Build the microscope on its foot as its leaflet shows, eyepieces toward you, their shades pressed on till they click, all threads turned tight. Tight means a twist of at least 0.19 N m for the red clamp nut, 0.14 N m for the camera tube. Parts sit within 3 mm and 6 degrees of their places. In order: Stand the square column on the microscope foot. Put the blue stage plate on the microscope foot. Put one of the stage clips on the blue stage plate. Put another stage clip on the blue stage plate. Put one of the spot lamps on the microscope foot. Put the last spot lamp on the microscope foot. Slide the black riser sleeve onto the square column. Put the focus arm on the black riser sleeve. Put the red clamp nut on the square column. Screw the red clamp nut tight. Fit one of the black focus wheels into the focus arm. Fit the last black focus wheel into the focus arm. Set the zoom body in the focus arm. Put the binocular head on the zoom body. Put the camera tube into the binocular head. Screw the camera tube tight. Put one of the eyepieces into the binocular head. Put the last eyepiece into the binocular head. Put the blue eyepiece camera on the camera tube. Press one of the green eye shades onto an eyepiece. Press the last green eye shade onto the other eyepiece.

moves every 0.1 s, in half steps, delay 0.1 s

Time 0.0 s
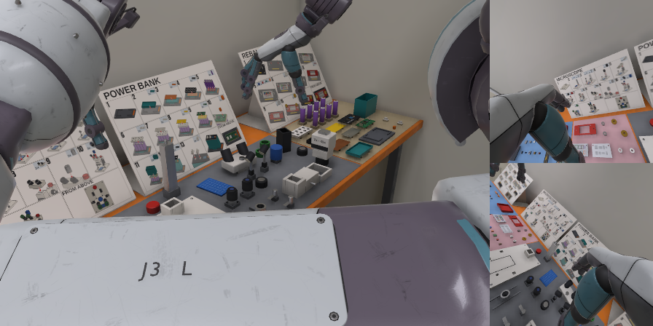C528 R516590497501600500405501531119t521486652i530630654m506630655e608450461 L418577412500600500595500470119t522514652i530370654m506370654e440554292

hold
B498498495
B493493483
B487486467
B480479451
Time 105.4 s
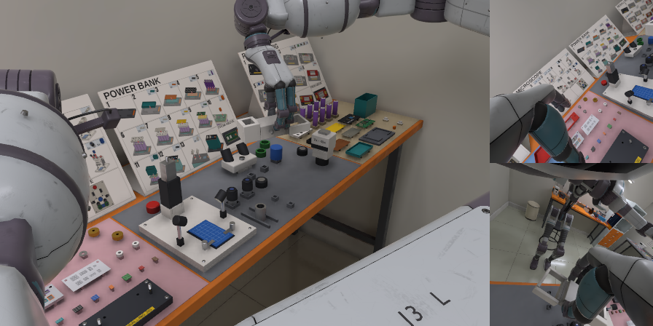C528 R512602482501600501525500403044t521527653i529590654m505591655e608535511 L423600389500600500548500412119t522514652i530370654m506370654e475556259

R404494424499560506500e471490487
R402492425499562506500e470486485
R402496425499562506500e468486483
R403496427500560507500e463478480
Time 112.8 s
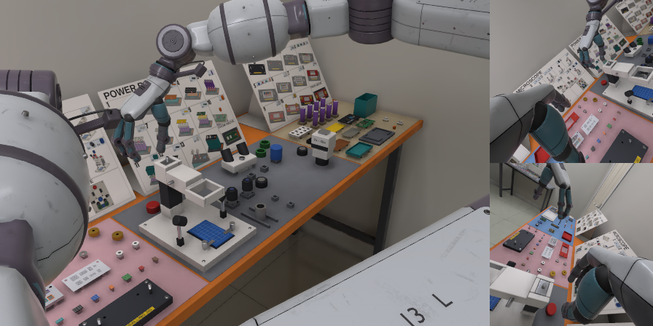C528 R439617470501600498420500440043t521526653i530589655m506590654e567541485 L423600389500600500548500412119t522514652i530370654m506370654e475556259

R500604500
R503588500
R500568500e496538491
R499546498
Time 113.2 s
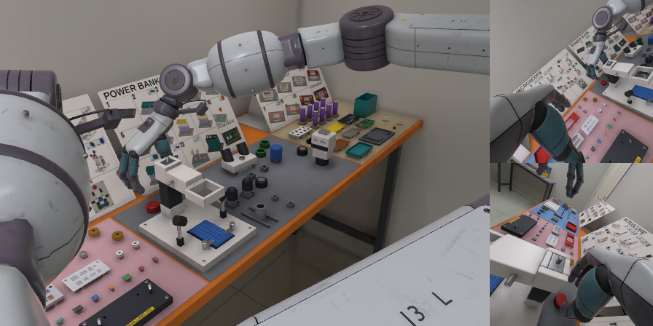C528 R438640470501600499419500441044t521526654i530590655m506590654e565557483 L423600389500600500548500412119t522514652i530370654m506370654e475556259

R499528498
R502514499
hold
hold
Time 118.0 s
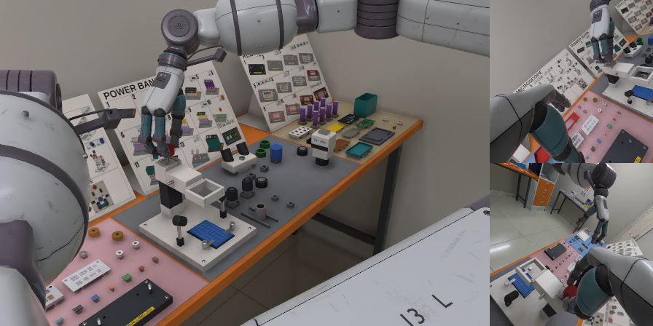C528 R454607460499600500455500410025t521535653i530580654m506581654e572539490 L423600389500600500548500412119t522514652i530370654m506370654e475556259

R501504502
R500504500
R499504498
R500504500
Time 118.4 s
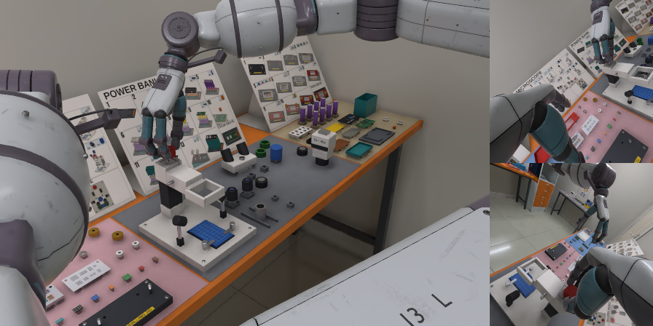C528 R454608461500600500455500410025t521535653i530580654m506581654e572540490 L423600389500600500548500412119t522514652i530370654m506370654e475556259

R500506500
R500506500
R500506500
Rt502513497i500493498
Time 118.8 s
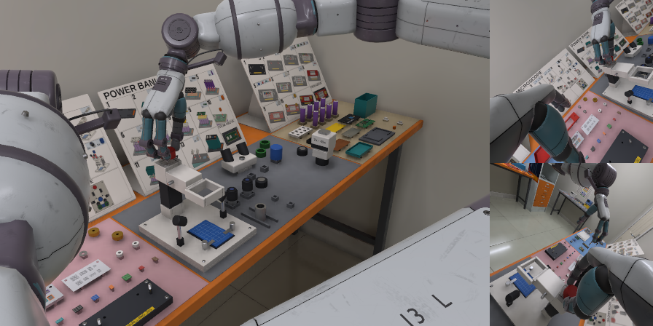C528 R454609460500600500455500410025t521535653i530580654m506581654e572540490 L423600389500600500548500412119t522514652i530370654m506370654e475556259

Rt502514496i500492498m500495498
Rt502516496i500491498m500494498
hold
hold
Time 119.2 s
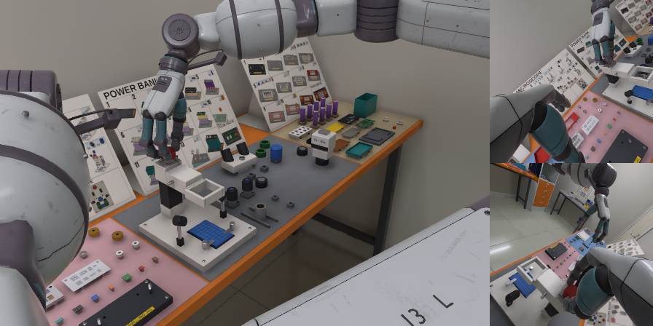C528 R454609460500600500455500410025t521535653i530580654m506581654e572540490 L423600389500600500548500412119t522514652i530370654m506370654e475556259

R496496498500498497500
R493490497500496493500
R495490496t501513497i499492498m500495499
R497494500t501510498i499494499m500496499
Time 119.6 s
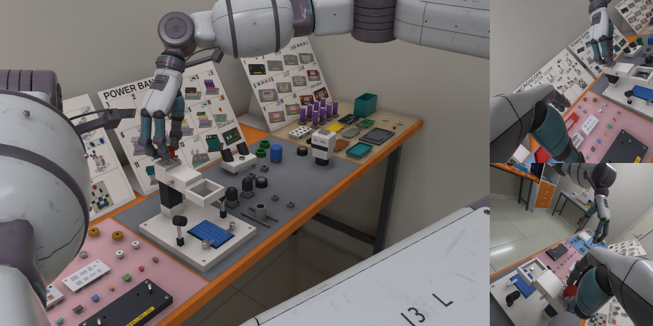C528 R453608460502600500457501410025t521536653i530580654m506581654e570540489 L423600389500600500548500412119t522514652i530370654m506370654e475556259

Ri500494498
hold
hold
R502502499500500503500
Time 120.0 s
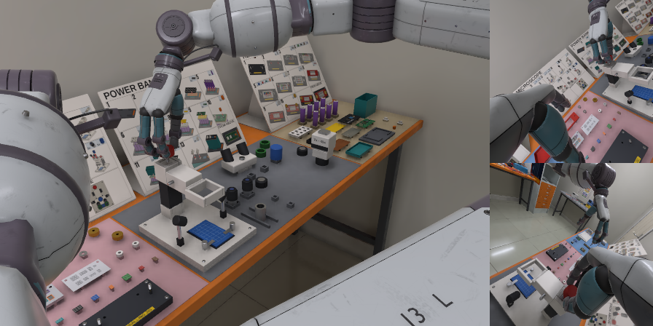C528 R453607460503600500457501410025t521535653i530580654m505581655e569540488 L423600389500600500548500412119t522514652i530370654m506370654e475556259

R503504500499500506500e513496511
R504504502499500506500
R502504503
hold
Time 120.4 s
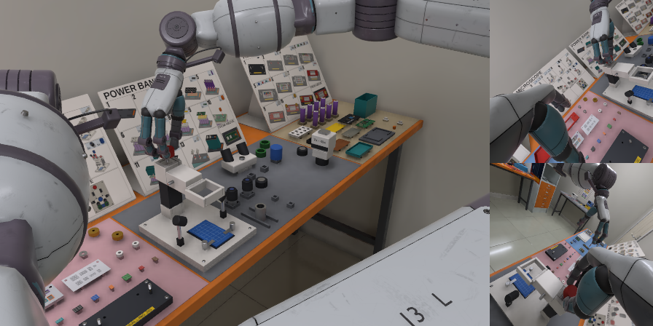C528 R454608460500600500457500410025t521535653i530580654m505581655e571540489 L423600389500600500548500412119t522514652i530370654m506370654e475556259

R500506500
R499504498
R500506500
R500506500
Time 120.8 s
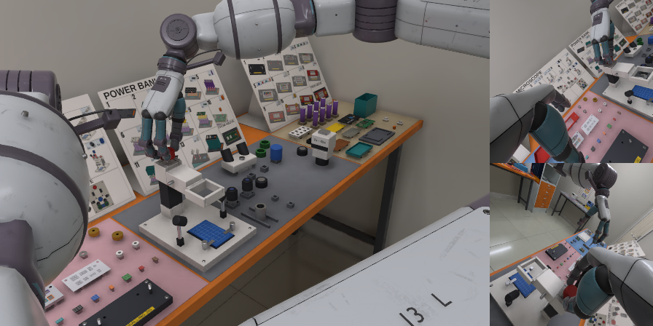C528 R453609460500600500457500410025t521535653i530580654m505581655e571540489 L423600389500600500548500412119t522514652i530370654m506370654e475556259

R500508500
hold
hold
hold
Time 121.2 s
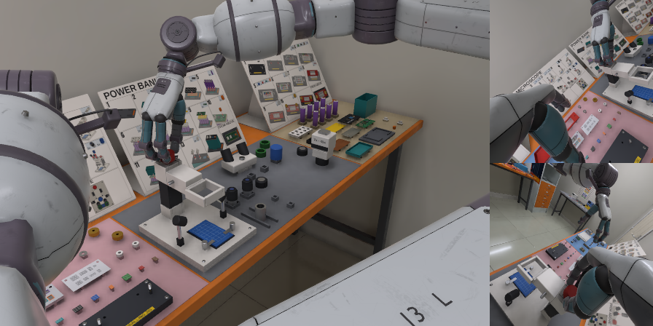C528 R453610460500600500457500410025t521535653i530580654m505581655e571541489 L423600389500600500548500412119t522514652i530370654m506370654e475556259

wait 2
R500500500498528501500
R500500497498554501500t501509498i499495499e544462535
R502498499498570501500
R500498497498574501500t502511497i499494498
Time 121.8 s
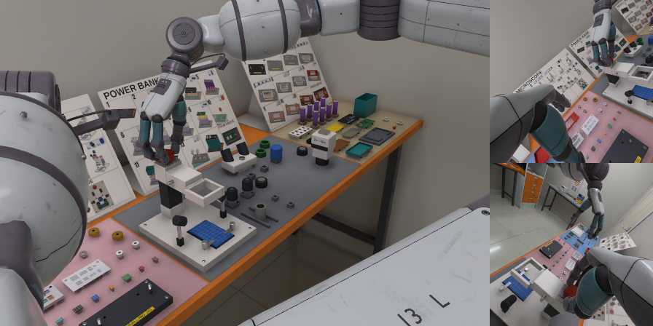C528 R453610460500600500441500419025t521535653i530580654m506581655e575538493 L423600389500600500548500412119t522514652i530370654m506370654e475556259

R498500497498574504500t502512497i499493498m501495498e531404505 Le500502500
R498500497500568503500
R499498496500564503500
R499500496500560503500t502513497i500492498e474362425
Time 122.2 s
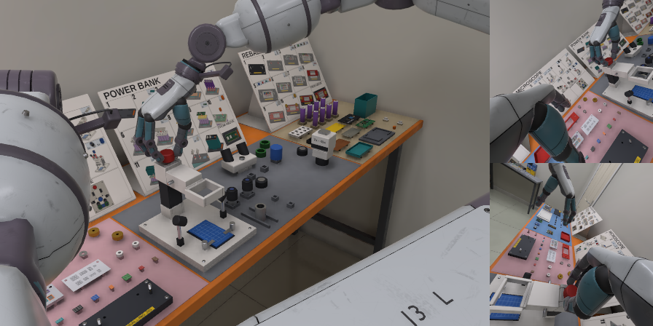C528 R453610460499600500407499463025t521535653i530580654m506581654e580513491 L423600389500600500548500412119t522514652i530370654m506370654e475556259

R499500498500550503500
R499498498500542500500
R497498500500536500500
R498498501501534502500e464426405
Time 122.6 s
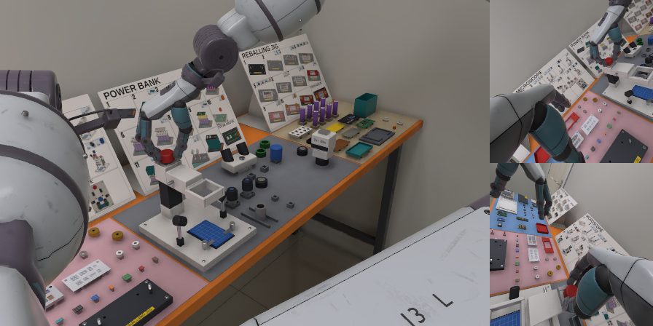C528 R453610459499600499400499497025t521536653i530580654m506582654e573491473 L423600389500600500548500412119t522514652i530370654m506370654e475556259

R500498500501534502500e475454434
R500498500501534502500e484474457
R498498501500542500500e486484466
R498498501500550500500e488498484
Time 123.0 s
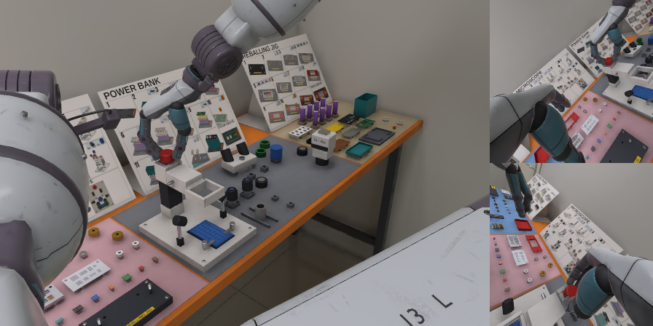C528 R453610460498600499402498521025t521536653i530580654m506582654e569485463 L423600389500600500548500412119t522514652i530370654m506370654e475556259

R497498500501556502500e491516504
R496498501501562502500e491532519
R496498501500576500500e484558529
R494496502500588500500t501509498i499495499m500495499e472582530
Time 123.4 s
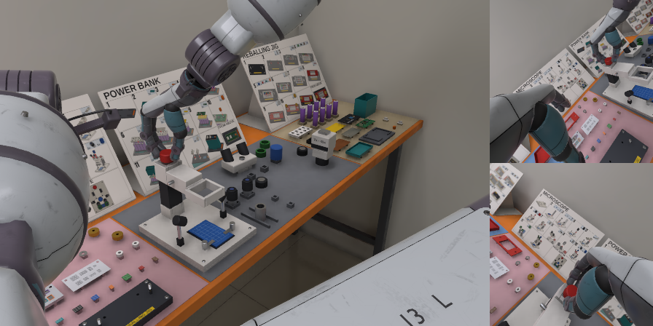C528 R452610460497600500416498554025t521536653i530580654m506582654e568488465 L423600389500600500548500412119t522514652i530370654m506370654e475556259

R496496501500586500500t500503499i500498499m500498499e467590523
R497496500502570499500t500499500i500501500m500501500e468584513
R500496500502542499500
R502498499502512499500i500501500m500501500e495524506
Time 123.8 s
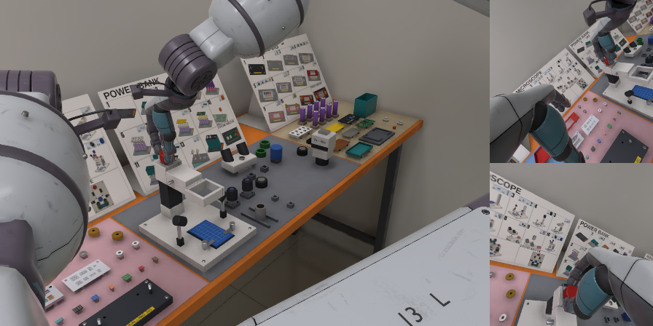C528 R451610460497600500458498591027t521534653i530581654m506582655e563505471 L423600389500600500548500412119t522514652i530370654m506370654e475556259

R504498499502478499500t501500500i500501500m500501500e520534542
R507502500502448499500t501498500i500503500m500503500e550552580
R508502504502424499500t500497500i500504500m500504500
R505502504500408500500i500504500
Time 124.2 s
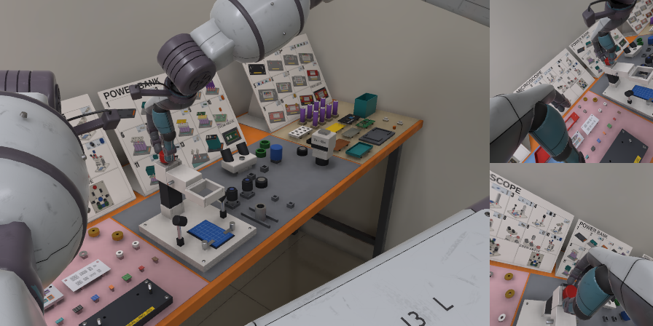C528 R452609460498600501449498586030t521533653i530583654m506584655e566512478 L423600388500600500548500412119t522514652i530370654m506370654e475556259

R504500502500406500500t500498500i500502500m500501500e567518565
R506502501500412500500
R503500500498422501500t500499500e544518540
R501500502498432501500
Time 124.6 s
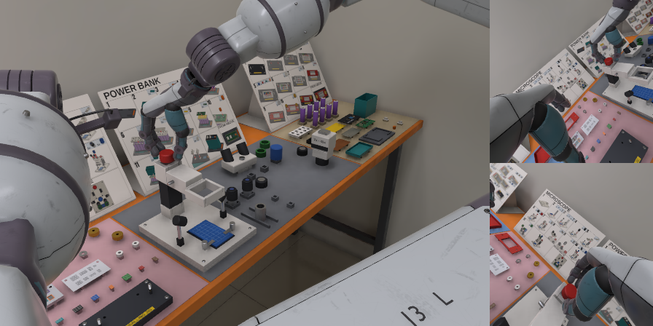C528 R453610460498600502405498532036t521530653i530587654m506587655e581517493 L423600389500600500548500412119t522514652i530370654m506370654e475556259

R500500503498440501500
R501502502497442500500
R500502503497444500500
R500500503497444500500e509588523
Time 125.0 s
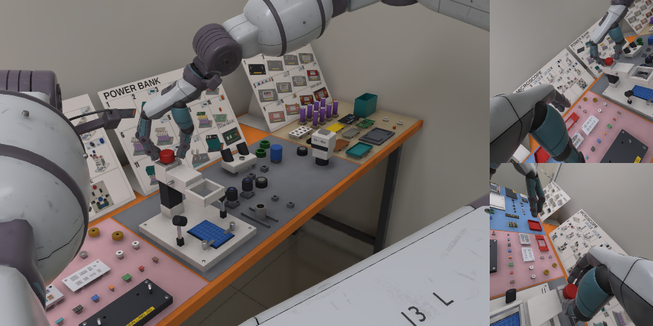C528 R453610460498600501401498490036t521530653i530587654m506587655e585525497 L423600389500600500548500412119t522514652i530370654m506370654e475556259

R500500503500444500500e507614520
R500502503500440500500e496632508
R500502503499432498500e479636488
R500502503499426498500e461630466
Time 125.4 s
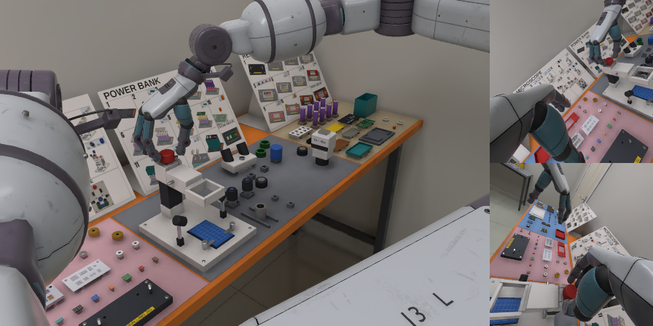C528 R453610460498600501413499450036t521530653i530587654m506587655e584550499 L423600389500600500548500412119t522514652i530370654m506370654e475556259

R500502503500418497500e438600444
R500504503500412497500t500501500m500498500
R497502500500414497500t500504500m500495500
R496498498500426497500t500505500m500494500
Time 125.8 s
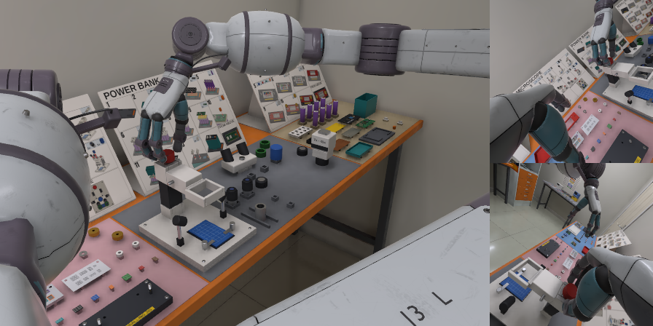C528 R453610461499600499456499410036t521530653i530587655m506586655e570563487 L423600389500600500548500412119t522514652i530370654m506370654e475556259

R499498498502450496500t500505500m500494499
Rt500504500m500500499
R503500500502514499500t500505499i500496500m500498499e514494517
R503500500500544500500t501513496i499491498m500495498
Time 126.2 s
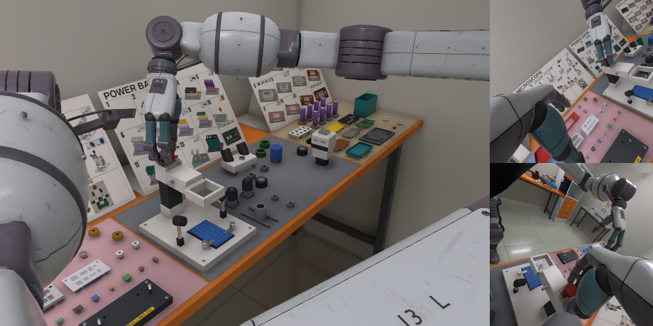C528 R453610461500600500482500402029t521535653i530587654m506582654e564561481 L422600389500600500548500412119t522514652i530370654m506370654e475556259

R503500500500568500500t502520494i499487497m500492498
R502500499498584501500t503520493i499487496m500490497e582496574
R503498498498586504500t502520494i500487497m501490497
R503498498498580504500t502519494e570472556
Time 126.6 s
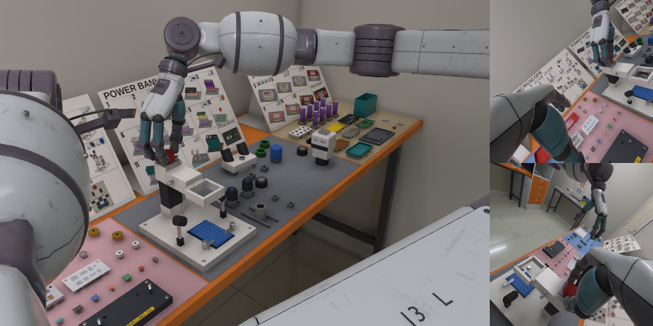C528 R453610461500600501437501422025t522537652i530583654m505581654e579560495 L423600389500600500548500412119t522514652i530370654m506370654e475556259

R502498496498574504500
R500498497497572502500t502518495i499489497
R500498497497572502500m500492497e530480521
R500498497498570504500t501517495i499490497e517514510
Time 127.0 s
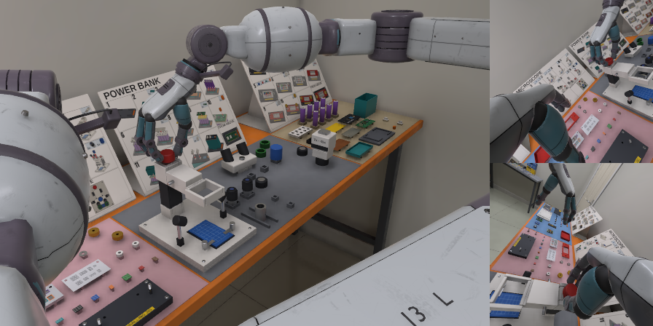C528 R453611460500600500409500458025t521537653i530583654m506581654e586555500 L423600389500600500548500412119t522514652i530370654m506370654e475556259

R499498498500572503500t501516495e508532501
R499498498500574503500t501516496i500491498m501493498
R499496498500578503500t501515496
R499496498501584502500
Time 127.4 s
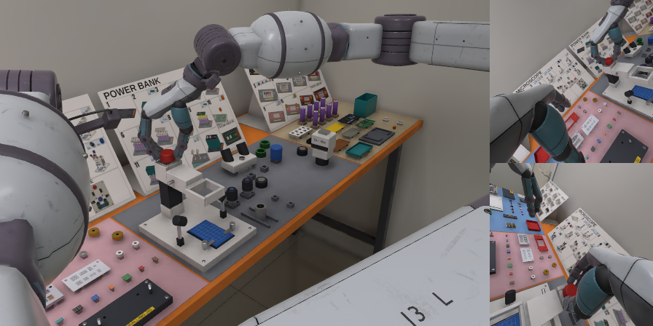C528 R453610460498600499401498515025t521537653i530583654m506581654e587559500 L423600389500600500548500412119t522514652i530370654m506370654e475556259

R496498498501592502500e448492466
R496498498500600500500t501514496i499492498
R496496498500604500500t501513497i499493498m500494498e421496438
R496496498502594499500t500506499i500497499m500497499
